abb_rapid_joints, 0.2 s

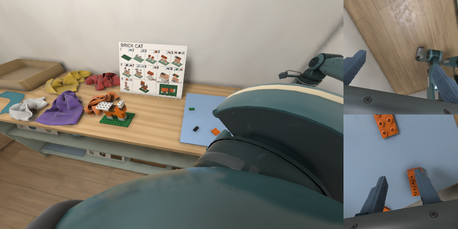R joints 82 126 -95 65 99 -82 -79, 4 -760 82, 0 1 -100, 29 -96 -1, 46. L joints 19 103 -6 108 106 -99 16, 336 469 225, 0 0 -100, 0 -100 0, 110. Torso joints 355. Base. Head -44 46. Camera 87 -56 464, 50 -48 -72, -69 -72 0
T_ROB_R: MoveAbsJ [82.1,126.4,-95.5,65.3,99.4,-81.7,-78.9], vmax, fine, tool0;
T_ROB_R: g_MoveTo 45.6;
T_ROB_L: MoveAbsJ [19.4,103.0,-6.2,107.5,106.0,-99.0,15.9], vmax, fine, tool0;
T_ROB_L: g_MoveTo 110.0;
Set_torso [355.5];
Set_base [0.0,0.0,0.0];
Set_head [-43.9,46.2];

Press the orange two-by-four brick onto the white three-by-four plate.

T_ROB_R: MoveAbsJ [85.0,122.1,-99.5,52.6,99.9,-81.0,-86.7], vmax, fine, tool0;
Set_base [0.2,0.1,0.0];
Set_head [-43.8,46.2];
